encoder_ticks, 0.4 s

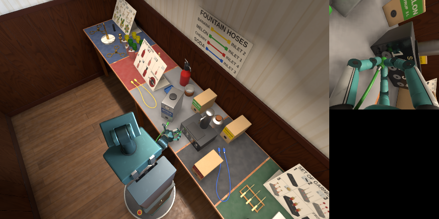R joints 90 -10 118 25 -69 44, 97 -430 55, -18 -88 -43, -82 -11 55, 10, tips 0 -16 150, 7 4 147, -14 8 150. Torso joints 714. Base. Camera -241 62 1374, 37 -36 -86, -67 -74 2
3074,1930,3396,2335,1267,2552,10,0,-16,150,7,4,147,-14,8,150,714,0,0,2048

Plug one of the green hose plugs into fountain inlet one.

3079,1941,3382,2340,1268,2546,0,-2,7,135,4,0,145,10,-17,126,714,0,0,2048
